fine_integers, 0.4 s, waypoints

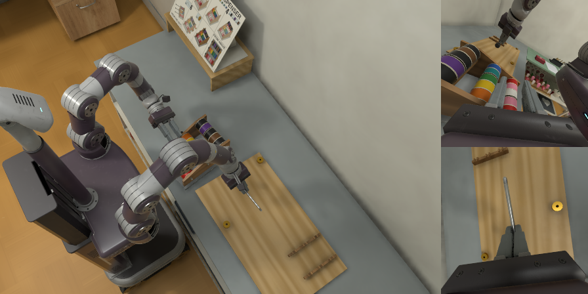R 466 -258 140, 19 -40 -90, -98 -5 -18, 7. L 349 71 173, 4 -97 -24, -95 -11 29, 34. Base. Camera 86 -603 1548, 26 35 -90, 83 -55 2
46577,-25815,13988,20744,-20495,6405,692,34893,7122,17280,15683,-11021,9031,3393,0,0,0

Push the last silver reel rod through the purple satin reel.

39026,-12350,16725,21595,-21167,7893,0,34233,6214,17901,15612,-11236,9284,3393,4,5,1
